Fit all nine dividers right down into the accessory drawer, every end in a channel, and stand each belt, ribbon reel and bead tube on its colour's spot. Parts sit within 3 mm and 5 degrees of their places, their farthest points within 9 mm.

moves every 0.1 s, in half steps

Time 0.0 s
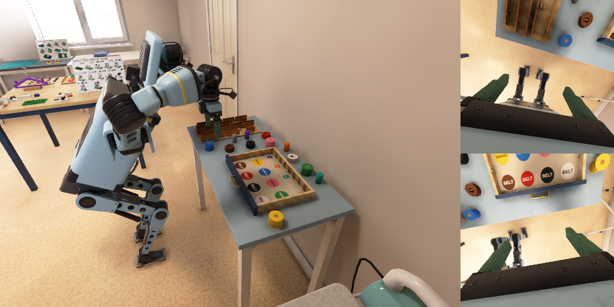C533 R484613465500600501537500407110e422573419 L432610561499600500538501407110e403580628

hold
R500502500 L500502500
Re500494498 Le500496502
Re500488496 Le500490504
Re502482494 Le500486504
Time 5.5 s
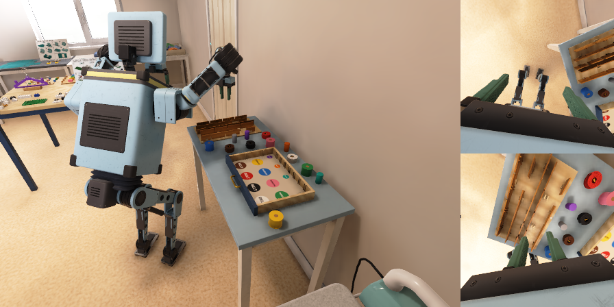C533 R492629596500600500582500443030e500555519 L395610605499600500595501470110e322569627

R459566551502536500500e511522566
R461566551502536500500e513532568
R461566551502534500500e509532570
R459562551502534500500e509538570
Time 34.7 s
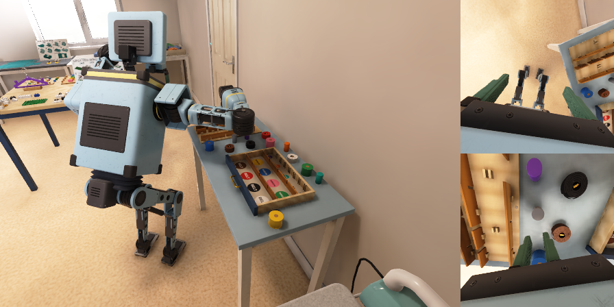C533 R495661563500600500558500418023e515613486 L395610605499600500595501470110e322569627

R453506571502538502500
R455518567500536500500
R457528559500532500500
R471534538502522500500
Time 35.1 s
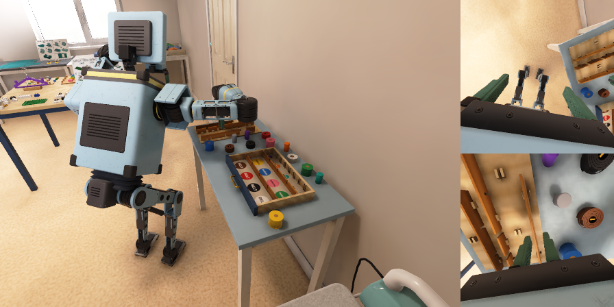C533 R486665575500600499538500407023e519607506 L395610605499600500595501470110e322569627

R486534520502512500500e502508524 Le498500500
R496522506
R500510500
hold
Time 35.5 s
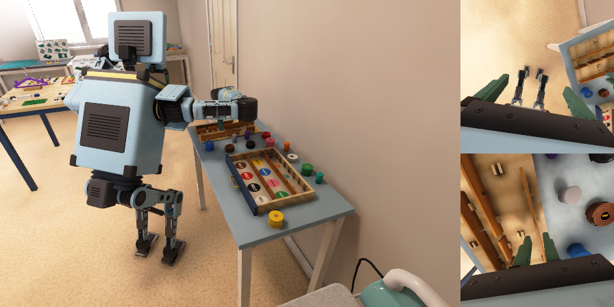C533 R484670578500600500533500406023e520608509 L395610605499600500595501470110e322569627

R500500500
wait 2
R500510500
R500522498
R500534498500500502500
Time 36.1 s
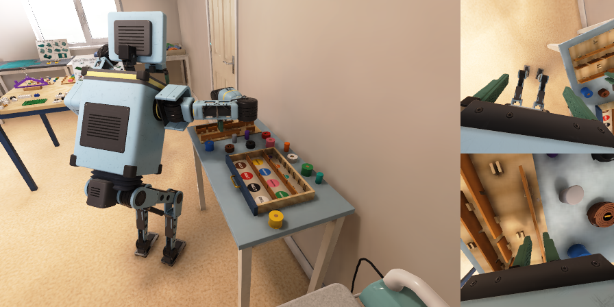C533 R484672578500600500533500406023e520609509 L395610605499600500595500470110e322569627

R500540498
R500536498
R500528498
R500516500
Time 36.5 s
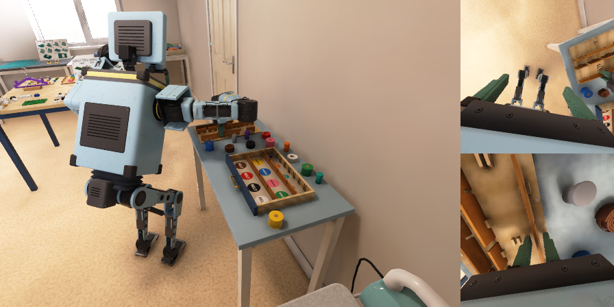C533 R484680577499600500533501406023e520610510 L395610605499600500595501470110e322569627

R500508500
R500504500
hold
hold
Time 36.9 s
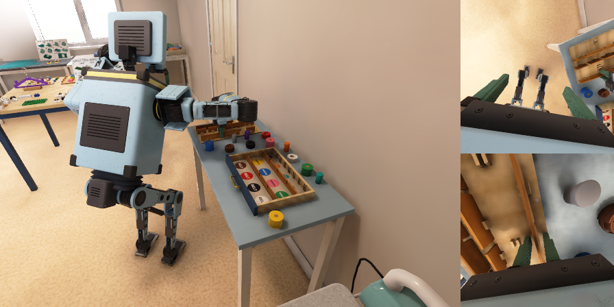C533 R484681577499600500533501406023e520610510 L395610605499600500595501470110e322569627

R500500500500500500476
hold
hold
hold
